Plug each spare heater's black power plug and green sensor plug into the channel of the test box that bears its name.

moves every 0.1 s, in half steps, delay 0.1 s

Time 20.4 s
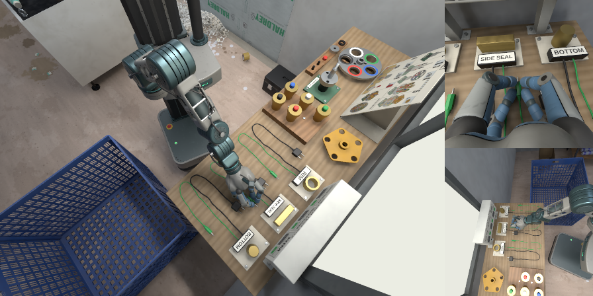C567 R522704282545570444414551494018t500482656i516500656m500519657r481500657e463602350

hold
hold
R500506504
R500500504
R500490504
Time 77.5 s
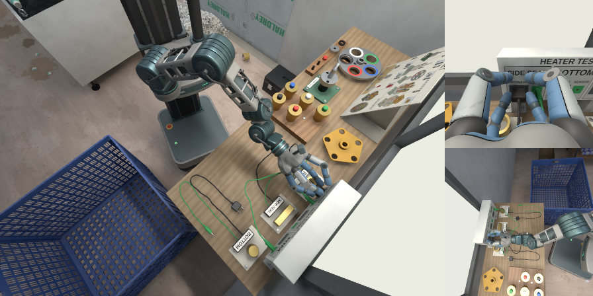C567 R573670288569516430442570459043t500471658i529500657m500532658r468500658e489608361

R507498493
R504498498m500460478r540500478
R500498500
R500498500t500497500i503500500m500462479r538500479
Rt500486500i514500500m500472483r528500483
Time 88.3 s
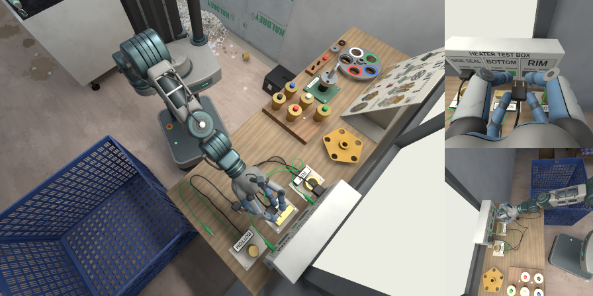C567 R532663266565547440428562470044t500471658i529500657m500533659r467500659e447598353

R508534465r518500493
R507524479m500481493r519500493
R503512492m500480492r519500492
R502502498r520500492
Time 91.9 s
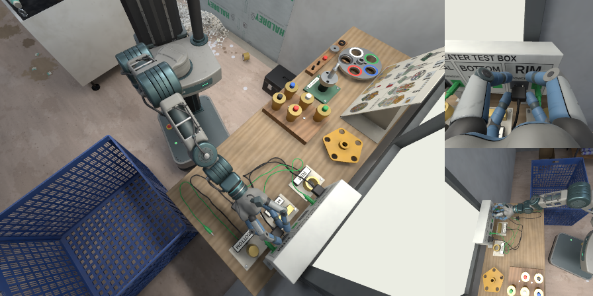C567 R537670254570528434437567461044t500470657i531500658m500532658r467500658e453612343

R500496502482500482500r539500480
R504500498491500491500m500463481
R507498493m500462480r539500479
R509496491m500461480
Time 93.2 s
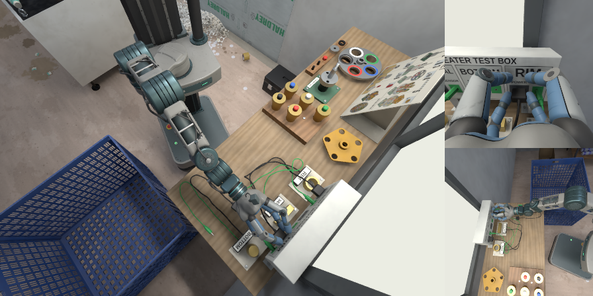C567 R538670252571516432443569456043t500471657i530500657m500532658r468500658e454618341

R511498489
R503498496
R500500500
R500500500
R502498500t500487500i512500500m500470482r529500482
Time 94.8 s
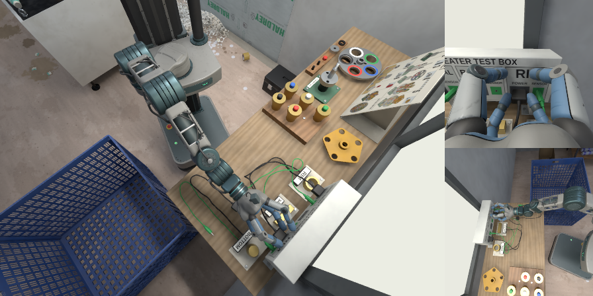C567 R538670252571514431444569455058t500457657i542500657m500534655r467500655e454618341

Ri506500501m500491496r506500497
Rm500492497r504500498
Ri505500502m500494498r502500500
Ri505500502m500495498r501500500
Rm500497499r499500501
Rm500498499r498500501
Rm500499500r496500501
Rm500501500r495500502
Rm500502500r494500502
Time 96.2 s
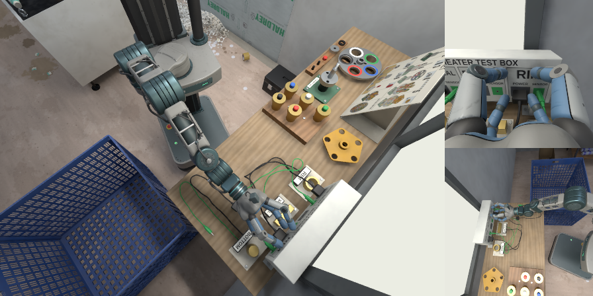C567 R538669253572513432444570455061t500457657i544500658m500538657r458500658e454618341

R467494526t500499500m500507501r499500500
R451492540502498504500i499500499m500506500
R448494551507498507500i498500499m500505500
R452502548514498516500m500501500
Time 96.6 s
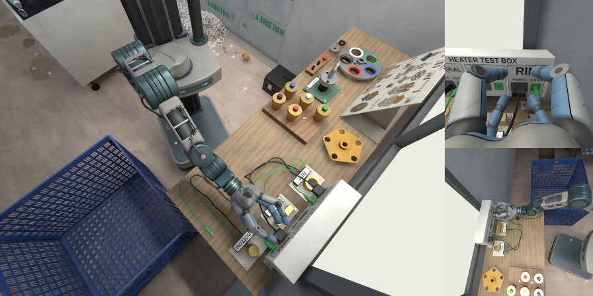C567 R532668257572514432444569455068t500457657i546500658m500544657r457500658e449614344

R451512544521498524500m500499500e461450539
R443524545525496523500i499500500m500498500
R430538553525496521500
R426548554521498520500
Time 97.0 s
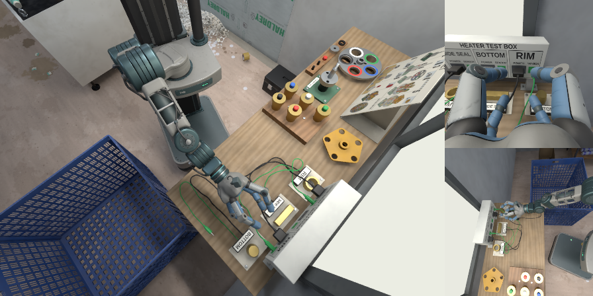C567 R521670267570532436435567463069t500456657i544500657m500545657r457500658e441604352

R434560549516498516500
R452566534509498511500
R472568518
R489554507
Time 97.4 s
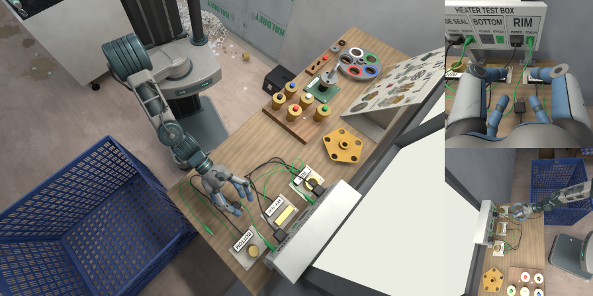C567 R508682276566546441429563469069t500456657i544500657m500544657r457500658e434601355

R496534502
R498514502
hold
hold
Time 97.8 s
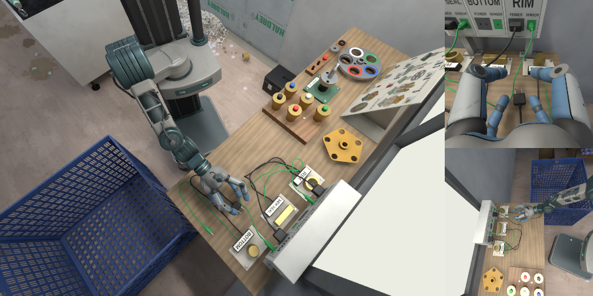C567 R506690278566546441428563469068t500456657i544500657m500544657r457500658e435605352

hold
R501516496502496500500
R505532491502494500500
R505536491500494500500
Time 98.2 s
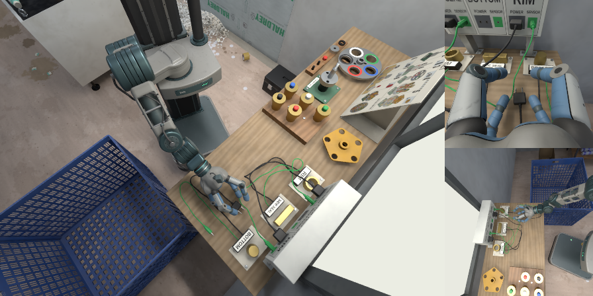C567 R506692277567547442429563468068t500456657i544500657m500544657r457500658e435606352

R505530495500494500500
R502526500
R500524500r501500500e500520496
R498516500t500507498i489500497m500489497r512500497
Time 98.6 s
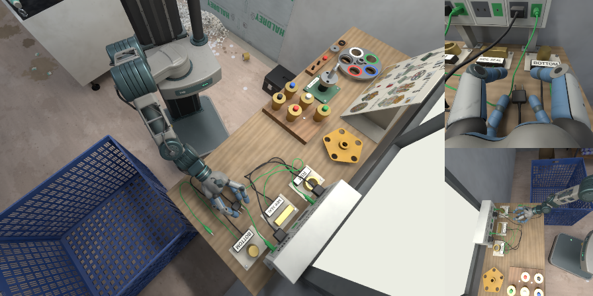C567 R507698276569547445430563466068t500456657i544500657m500544657r457500658e436611347

R496510502t500505500i495500500m500496500r505500500
R498508502i496500500m500496500r503500500
R498506502t500501500i497500500m500497500r503500500
R498504500t500513496i479500493m500479493r521500493
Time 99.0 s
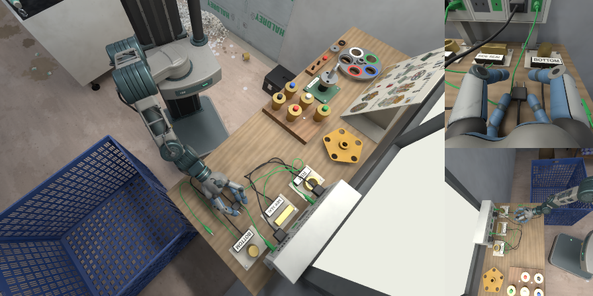C567 R507701277569547445430563466058t500461657i538500657m500539657r463500657e435614347

R498506500t500525489i463500482m500462482r537500481
Rt500531484i456500472m500453471r546500470
R498502502t500523488i468500479m500452471r546500470
R497500504t500510496i487500494m500453472r544500472
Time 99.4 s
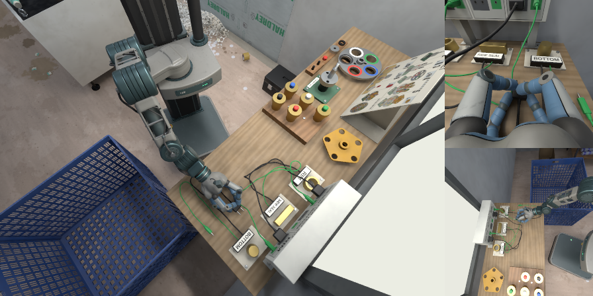C567 R506701277569547445430563466028t500487646i502500640m500534656r470500655e435614347

R493498507t500504501i497500502m500457477r540500477
R487496512t500502502i501500504m500461481r535500482
R483494512t500482510i530500515m500496501r497500503
R483494512m500494500r495500503
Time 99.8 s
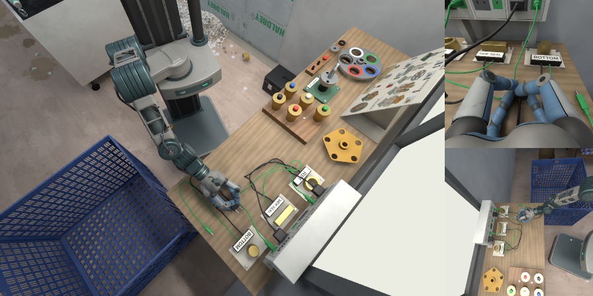C567 R504701278569547445430563466032t500486650i503500644m500537658r472500655e434613348

R487490512t500485506m500492499r495500503
R491484509m500491499
R495476505m500492498
R498470500m500493498r504500499
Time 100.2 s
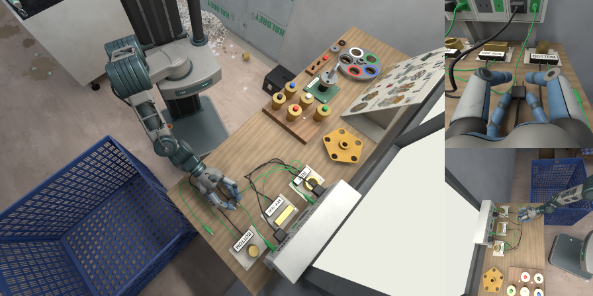C567 R502698281569547444430563466046t500469658i530500657m500533659r464500660e432611349

R500470500m500493498r506500498
R500474500m500493498r507500498
R500482500r508500497
R500492500m500493497r509500497
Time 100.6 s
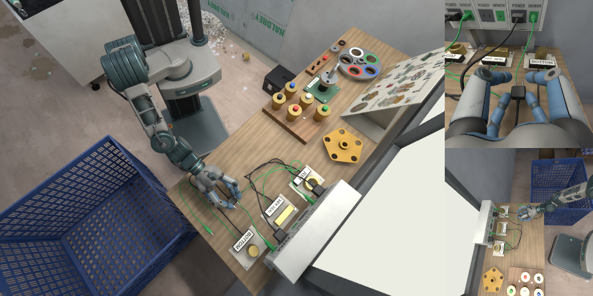C567 R502693281569547445430563466045t500468658i531500657m500532658r463500659e431607352

R500496500
R500498500r510500496
Rr511500496
Rm500492497r511500496
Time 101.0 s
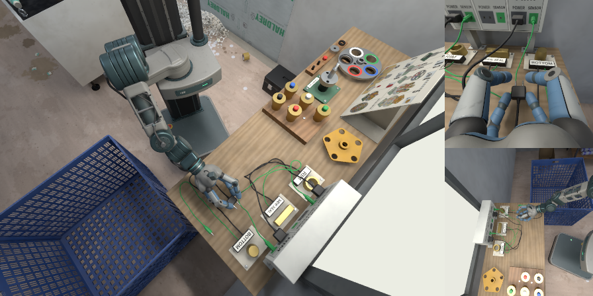C567 R502692281569547445430563466046t500468658i531500657m500533658r465500658e431606352

Rr511500496
Rr511500496
Rm500490496r512500496
hold
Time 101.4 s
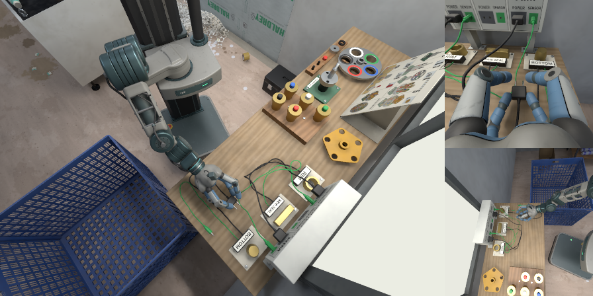C567 R502692281569547445430563466047t500468658i531500657m500534658r466500658e431606352

Rm500489496r512500496
R502488500t500503499i496500499m500492498r508500498
R504466498500502500500t500510496i486500495m500483494r516500494
R508438497498502500500t500517492i475500488m500472487r527500488
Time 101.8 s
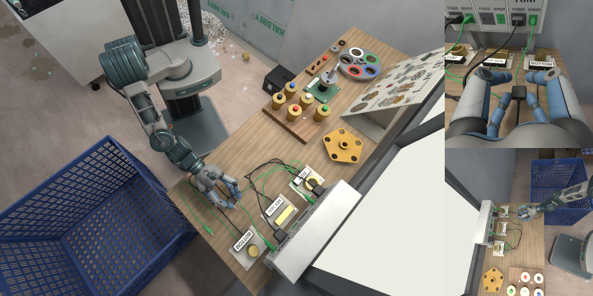C567 R502690280569547444430563466045t500470657i529500657m500534658r466500658e431605352

R514416496498504498500t500518491i473500485m500466483r533500484
R520404498498504498500t500510495i484500491m500469485r530500486e494454545
R528402497498504498500t500486507i520500509m500497500r504500500
R544412497498504498500i523500512m500496500
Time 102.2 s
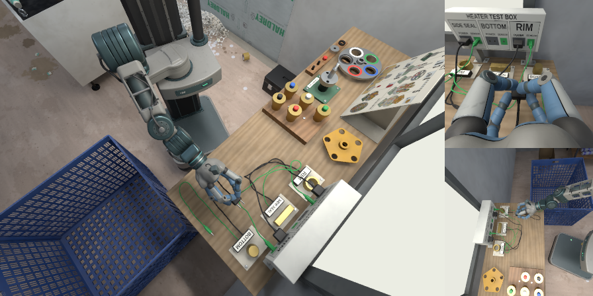C567 R505672280568545442430563467028t500486650i507500646m500533657r467500657e430596359

R568434497498504498500m500495500r505500500
R589458499498504500500m500493499r508500499
R597482502498504500500m500492498r509500498
R601498501500504498500m500491498r510500498
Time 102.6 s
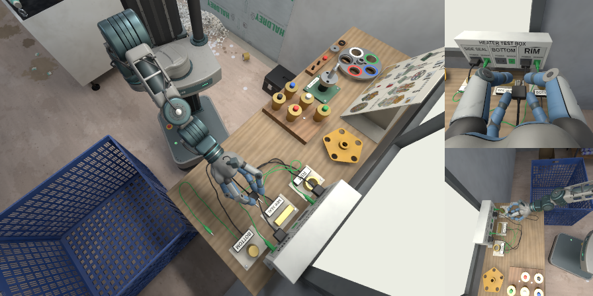C567 R520660279567544440429563468045t500471657i528500657m500535659r466500659e435591364

R603508503500504498500m500490497r510500497
R595514500498504498500m500489497r511500497
R580520496m500488496
R561530488m500487496r512500496e548536484
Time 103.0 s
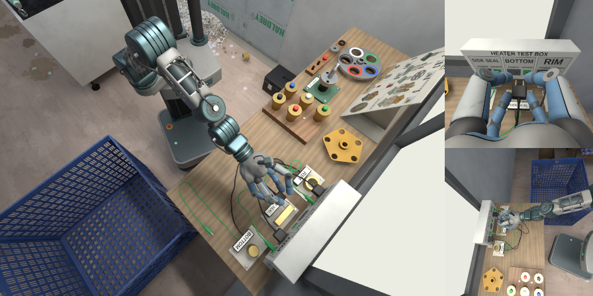C567 R541662280566543438429564470045t500470657i529500658m500535659r467500659e451595361

R542536483m500486495r513500496
R526534485m500485495r513500495
R515524488m500484494r514500495
R507512493m500484494r515500494
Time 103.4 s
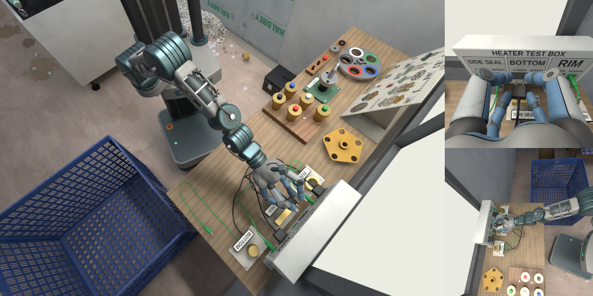C567 R549669276565543438429564470045t500470657i529500658m500534659r467500659e460602357

Rm500483493r515500494
Rm500482493r516500494
Rm500482493r516500494
Rm500481493r517500493
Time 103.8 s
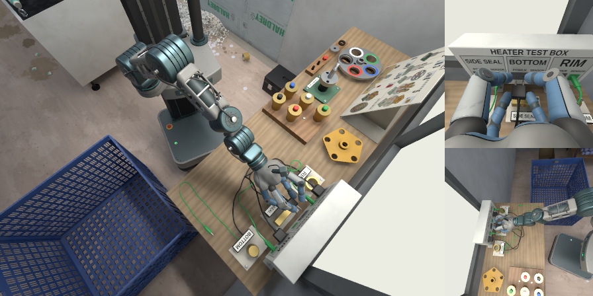C567 R550669276566543438429564470044t500470657i529500658m500533659r467500659e461603356

Rm500481492r518500493
R500500500m500480492r519500493
R507500493500500502500m500479492r519500493
R514500486m500479491r520500492
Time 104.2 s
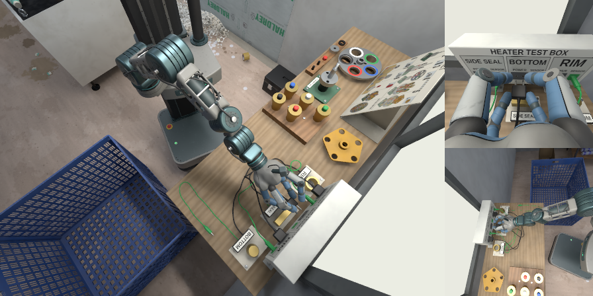C567 R550669276565543438429564470044t500470657i529500658m500533658r467500658e461603356

R516500486m500478491
R513500488r521500491
R509500491m500477490r522500491
R509500491m500476490
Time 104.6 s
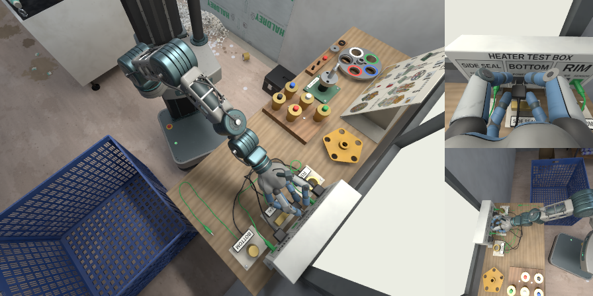C567 R553670273565544438429563470044t500470657i529500658m500533658r467500658e463605354

R505498493r523500491
Rm500475489r523500490
Rm500474489r524500490
hold
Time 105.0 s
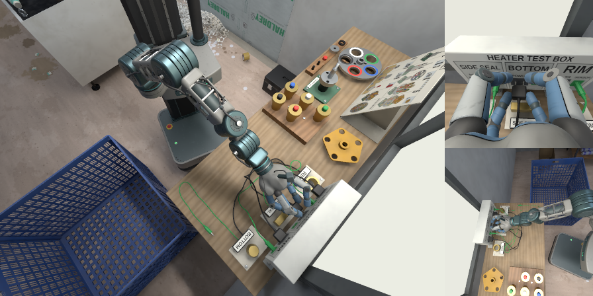C567 R554670272565544438429563470044t500470657i529500658m500533658r467500658e464605354

Rm500473488r525500490
R503498496m500472488r525500489
R507498493m500472487r526500489
Rm500471487
R507498493r527500489
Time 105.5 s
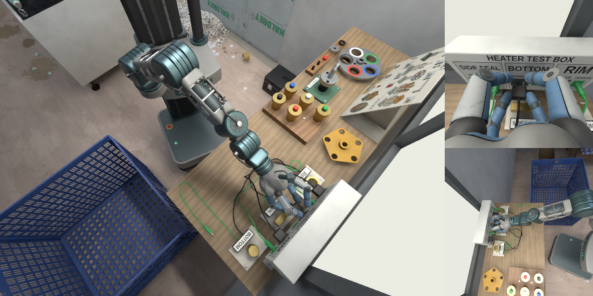C567 R554670272565544438428563470044t500470657i529500658m500533658r468500658e464605353

R507498493m500470486r527500488
Rm500469486
Rm500469485r528500488
Rm500468485
Rr529500487
Rm500467484
R502498498491500491500r530500487
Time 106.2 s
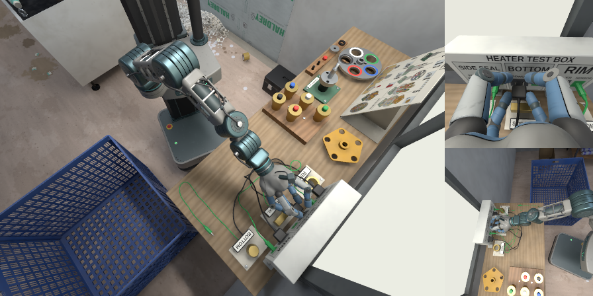C567 R554670272565545438428563470044t500470657i529500658m500533658r468500658e465605353

R498498502484500482500m500466483
R497500504479500478500r531500486
R497500504477500479500m500465483
R498498502477500479500m500464482r532500485
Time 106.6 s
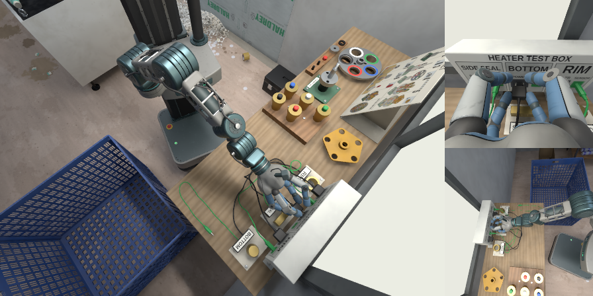C567 R553670272568533435434567465044t500470657i529500658m500533658r468500658e464608354

R498498502479500480500
R502496500484500486500m500463481
R506494497489500491500r533500485
R509496491m500463480r534500484
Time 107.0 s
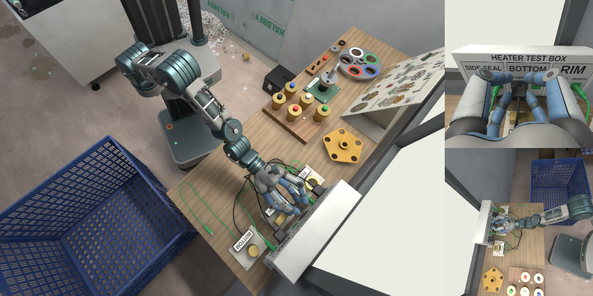C567 R553670273571517432442569457043t500470657i529500658m500533658r468500658e465613354

R513496488m500462480
R514496486
R514494486m500462480r535500483
R516496484m500461479r536500482
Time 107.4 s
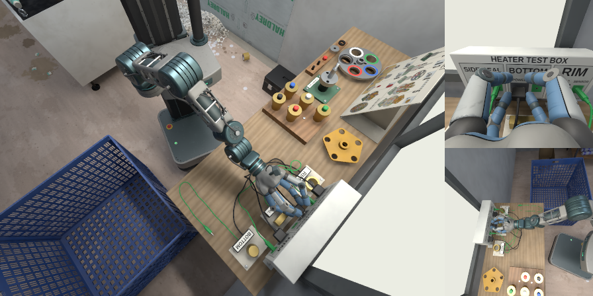C567 R554670272571515431443569455043t500470657i529500658m500532658r467500658e466614353

R516496486
Rm500461479r537500482
Rr538500481
Rm500460479
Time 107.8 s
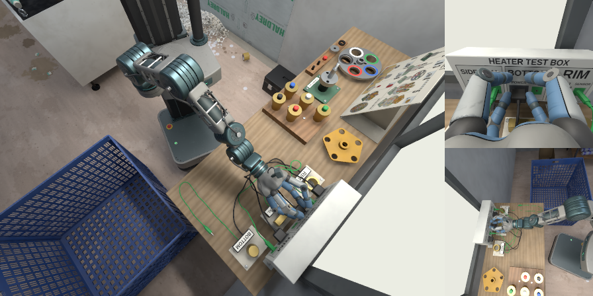C567 R555670270571515431443569456042t500470657i529500658m500532658r467500658e467615352

Rr539500480
hold
R506498497493500493500r539500479
R502500500484500482500r540500479
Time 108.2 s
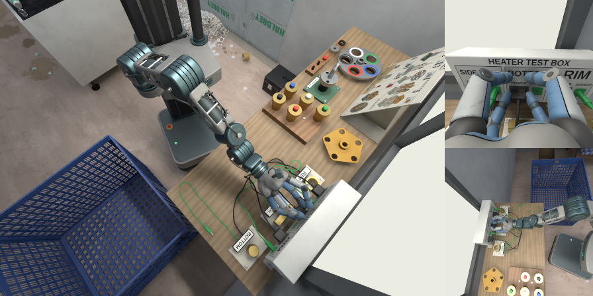C567 R556670270571514431443569455042t500470657i529500658m500532658r467500658e467615351

R502500502481500480500t500488500i513500500m500472483r529500483
R502496500t500479500i522500500m500482487r518500487
Rm500485488r515500488
Rm500488491r512500490
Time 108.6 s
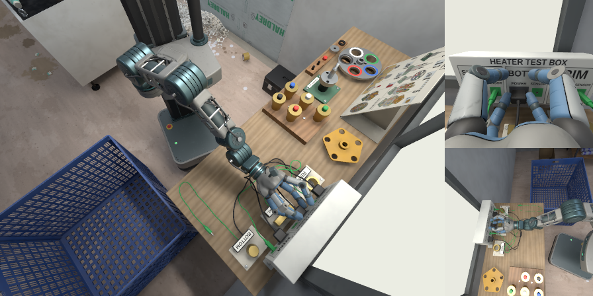C567 R556670270572502430449570450058t500456658i543500658m500533655r466500656e468620351

Rm500491494r510500493
Rm500494496r507500495
Rm500497498r505500497
Rm500499499r502500499
Rm500502500r499500500
Rm500504501r496500501
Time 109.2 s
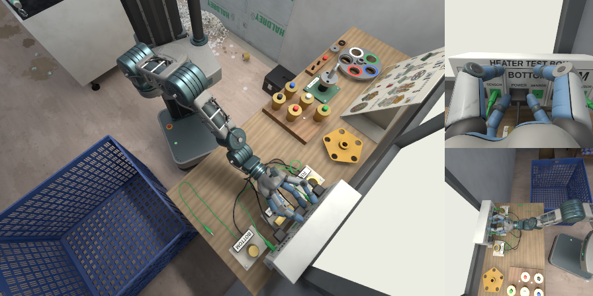C567 R556669270572501430450570449067t500449657i551500658m500535653r465500653e469621351

Rm500506502r494500502
Rm500508503r492500503
Rm500511503r489500503
Rm500509503r490500503
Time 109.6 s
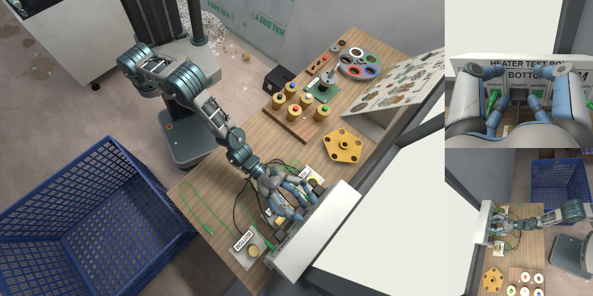C567 R556669270572501431450570449072t500449657i551500658m500541655r460500655e469620351

R498500502
R486496516m500503501
R470490532t500505500i495500500m500495500r504500500
R455486540502500504500t500512500i488500500m500488500r512500500e462468531
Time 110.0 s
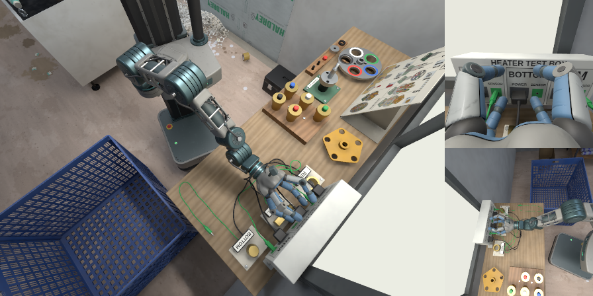C567 R555669271572501431450570449081t500449657i551500658m500549658r450500657e468619352

R451482540505498507500t500512500i488500500m500488500
R453480528512498513500t500512500i487500500m500488500r512500500
R459480513519496520500t500512500i487500500m500488500r512500500
R462478505523496525500t500503499i495500499m500496499r504500499
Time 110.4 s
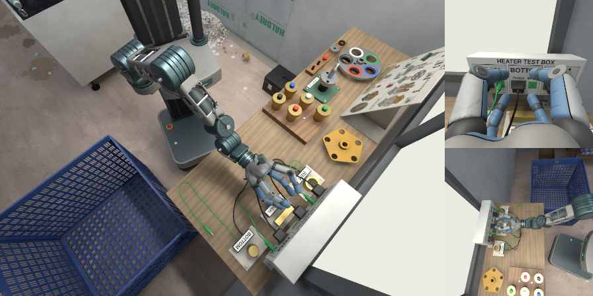C567 R545665279572508431447569451057t500462658i539500658m500538658r462500657e459610358

R458476501524494527500t500513495i480500492m500480492r520500492
R445480497524494527500t500503499i496500499m500496499r504500499
R432486488523494525500t500514495i479500491m500479491r520500492
R415496478521496522500t500497503i504500504m500505504r495500504
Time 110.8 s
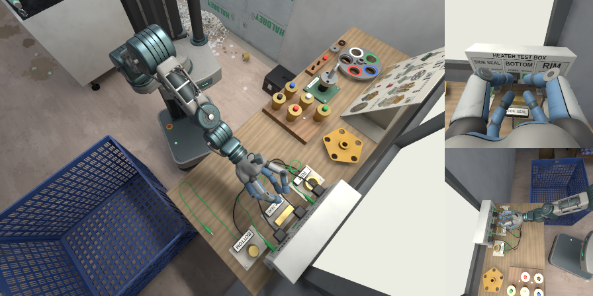C567 R536662280571532437435565461030t500474655i524500654m500523654r476500654e448598360

R406504472518496518500t500504499i492500498m500492498r507500498
R401508466514498516500t500494503i510500505m500511505r491500505
R401508464512498515500t500497502
R401508466512496513500
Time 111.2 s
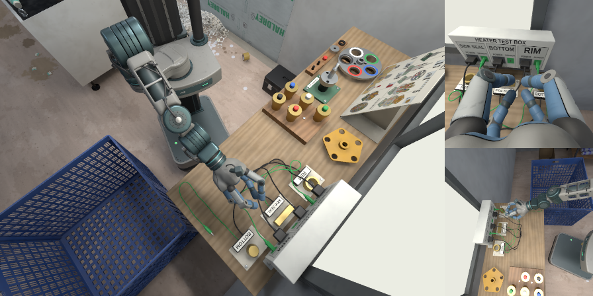C567 R516663274566549444427560467025t500476655i520500654m500519654r479500654e436593359

R401510464514496512500
R401514464514498512500e453512480
R405518466512498513500e457516479
R411536469509498511500e463524474
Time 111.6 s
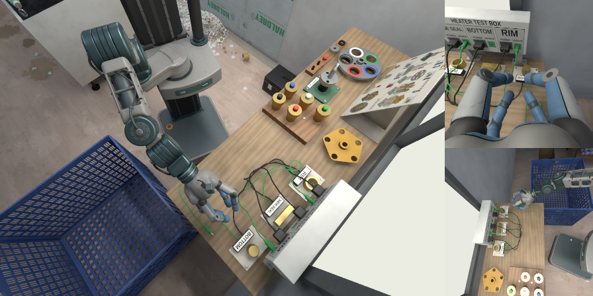C567 R496665267562560450422556471037t500472658i527500657m500528657r473500657e425594356

R426558471507498509500
R447582478
R466590484502500502500
R476582489
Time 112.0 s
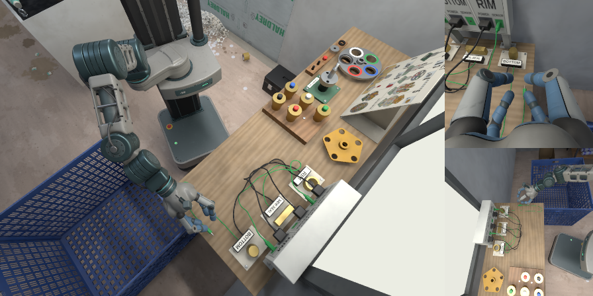C567 R480677261559567454419552473037t500472658i527500657m500528657r473500657e419600349

R485566492
R489544495
R494526497
hold
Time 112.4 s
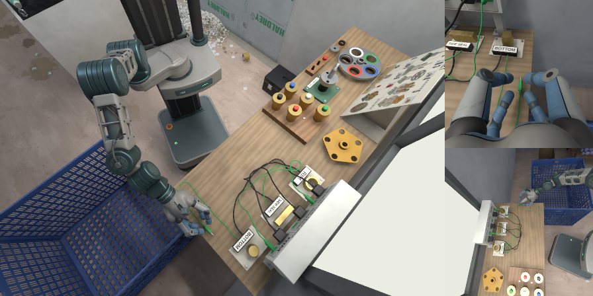C567 R476691259559567454419552473037t500472658i527500657m500528657r473500657e418607343

R500502500
hold
hold
R511514491m500499500
